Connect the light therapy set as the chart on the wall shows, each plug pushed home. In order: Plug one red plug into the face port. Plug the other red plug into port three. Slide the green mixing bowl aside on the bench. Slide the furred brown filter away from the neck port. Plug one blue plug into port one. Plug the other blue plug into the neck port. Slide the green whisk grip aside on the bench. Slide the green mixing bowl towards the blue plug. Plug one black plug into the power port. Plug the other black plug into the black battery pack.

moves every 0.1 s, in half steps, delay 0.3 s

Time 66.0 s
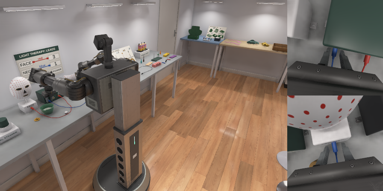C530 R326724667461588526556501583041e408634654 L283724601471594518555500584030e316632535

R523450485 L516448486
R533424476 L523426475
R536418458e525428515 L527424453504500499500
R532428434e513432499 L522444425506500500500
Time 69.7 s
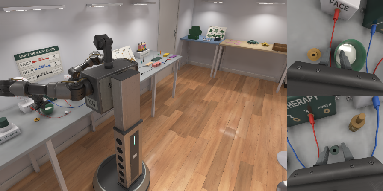C530 R328723621464590524555500583041e396629635 L288722556471590533554487583030e305628480

R500500500500500500494 L500500500500500500494
hold
R500500500500500500494
hold
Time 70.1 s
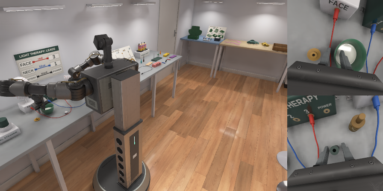C530 R328723621464590524555500583041e396629635 L288722556472590533555487582030e305628479

R500500500500500500494
L500498500500500500494
R502500499500500500494
L500500500500500500494
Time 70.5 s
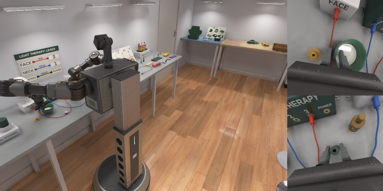C530 R328723621464590524555500583025e396629635 L288722556472590533555487582024e305628479

hold
L500500500500500500496
R499498502500500500494
L501500498500500500497
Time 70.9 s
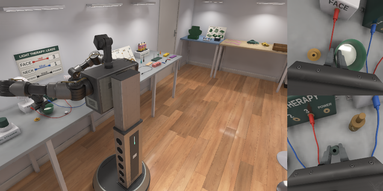C530 R328723621464590524555500583023e396629635 L288722556472590533555487582012e305628479

hold
R500500500 L501500498
R499498498 L499498502
R500496494 L499496510
